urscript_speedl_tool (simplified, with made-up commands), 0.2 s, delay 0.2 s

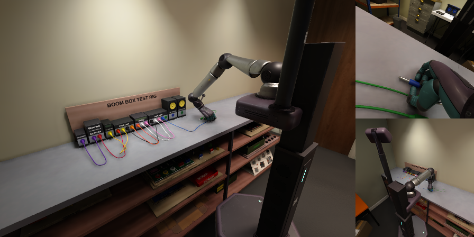R 246 518 1203, 23 94 26, 75 0 -66, 8, tips 19 30 106, 18 64 108, 7 43 74, -10 40 66, -22 39 59. Base. Camera 515, -1 38 92, 100 3 0

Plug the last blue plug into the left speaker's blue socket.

speedl(in_tool([0.000, 0.000, 0.000, 0.00, 0.00, 0.00]), a=5)
rq_move(252)
set_thumb([0.000, 0.000, 0.000])
set_index([0.006, -0.011, 0.000])
set_middle([0.000, 0.000, 0.000])
set_ring([0.000, 0.000, 0.000])
set_little([0.000, 0.000, 0.000])
set_base([0.000, 0.000, 0.00])
